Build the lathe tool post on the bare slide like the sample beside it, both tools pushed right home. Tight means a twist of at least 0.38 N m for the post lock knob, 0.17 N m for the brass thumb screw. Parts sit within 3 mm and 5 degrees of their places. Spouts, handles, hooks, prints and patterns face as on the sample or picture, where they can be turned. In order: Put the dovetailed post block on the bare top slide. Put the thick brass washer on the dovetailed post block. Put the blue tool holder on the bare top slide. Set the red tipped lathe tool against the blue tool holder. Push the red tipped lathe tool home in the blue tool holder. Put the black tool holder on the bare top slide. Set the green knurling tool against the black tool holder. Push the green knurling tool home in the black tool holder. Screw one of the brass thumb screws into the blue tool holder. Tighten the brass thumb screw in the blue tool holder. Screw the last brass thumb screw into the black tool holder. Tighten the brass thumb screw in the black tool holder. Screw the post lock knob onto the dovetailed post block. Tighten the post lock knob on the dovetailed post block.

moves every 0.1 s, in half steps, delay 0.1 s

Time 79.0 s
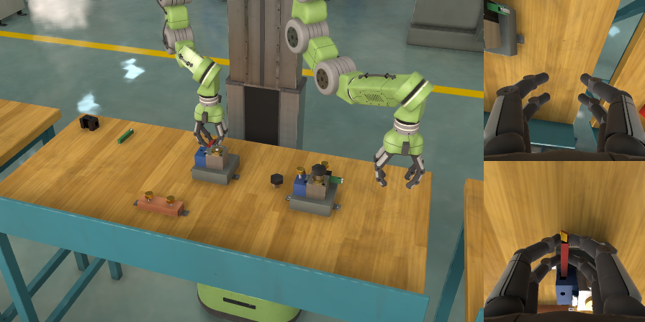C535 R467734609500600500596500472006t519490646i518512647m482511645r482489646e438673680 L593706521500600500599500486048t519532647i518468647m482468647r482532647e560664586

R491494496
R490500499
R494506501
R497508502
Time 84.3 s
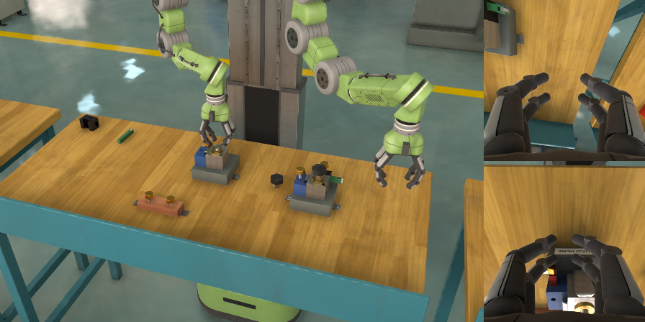C535 R472734612500600500596500472022t518481646i518519647m482519646r482480646e433675678 L593707520500600500599500486048t519532647i518468647m482468647r482532647e560664587

hold
hold
hold
R498498501
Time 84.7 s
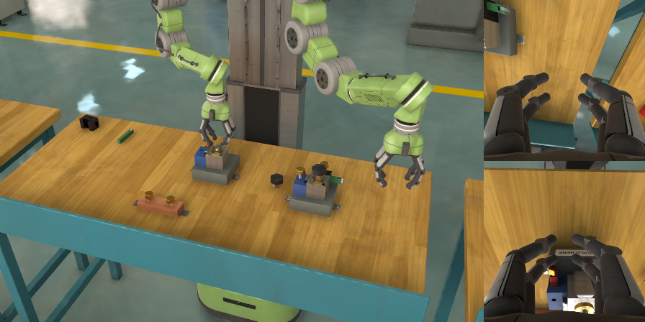C535 R473734613500600500596500472022t518481646i518519647m482519646r482480646e432674678 L593706520500600500599500486048t519532647i518468647m482468647r482532647e560664587

R499496503
R499498503
hold
hold
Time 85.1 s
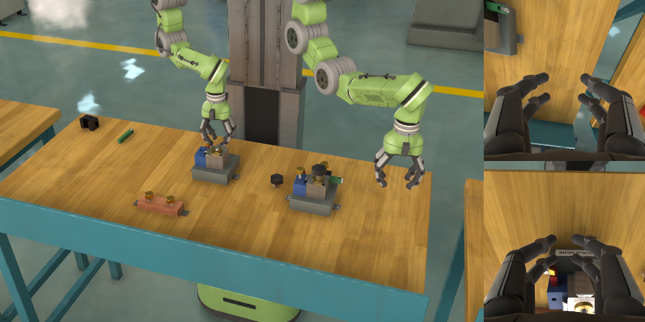C535 R473734613500600500596500472022t518481646i518519647m482519646r482480646e432674678 L593707520500600500599500486048t519532647i518468647m482468647r482532647e560664587

hold
R498506501
R497510499
R495508489
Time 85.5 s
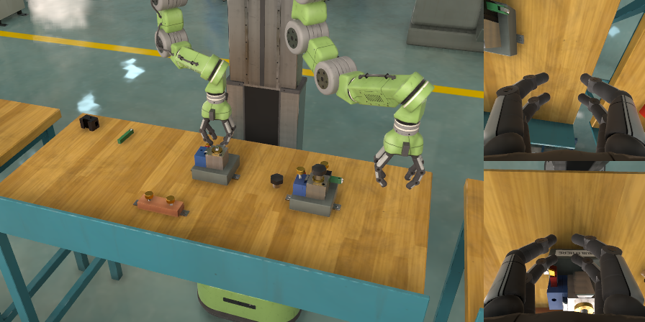C535 R472734613500600500596500472022t518481646i518519647m482519646r482480646e432674678 L593707520500600500599500486048t519532647i518468647m482468647r482532647e560664587

R493502478
R492500472
R493500474r500501500
R493498481
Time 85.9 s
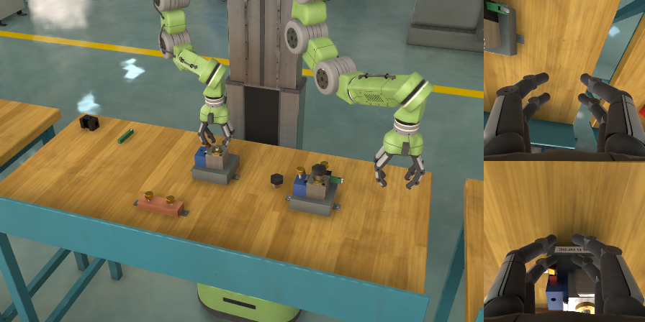C535 R471736609500600500596500472022t518481646i518519647m482519646r482480646e435676677 L593706520500600500599500486048t519532647i518468647m482468647r482532647e560664587

R496496486
R503492508
R510488527
R507490526
